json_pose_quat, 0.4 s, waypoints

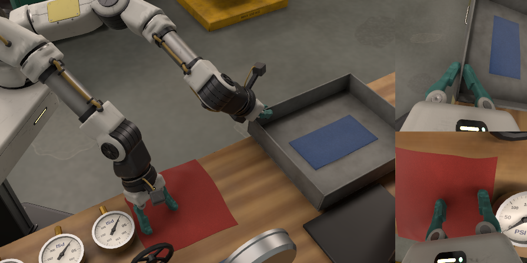R 516 -78 17, 40 -20 -89, -44 -90 0, 60. L 680 252 52, 52 53 -67, 71 -70 -1, 3. Camera 710 -485 757, -18 65 -73, 96 26 0
{"right": {"position": [0.516, -0.078, 0.017], "rotation": [0.054, 0.948, -0.218, 0.224], "gripper": 0.060}, "left": {"position": [0.680, 0.252, 0.052], "rotation": [0.160, -0.844, -0.350, -0.375], "gripper": 0.003}}

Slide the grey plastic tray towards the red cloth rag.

{"right": {"position": [0.516, -0.076, 0.029], "rotation": [0.037, 0.961, -0.162, 0.222], "gripper": 0.057}, "left": {"position": [0.649, 0.240, 0.053], "rotation": [0.160, -0.844, -0.350, -0.374], "gripper": 0.000}}
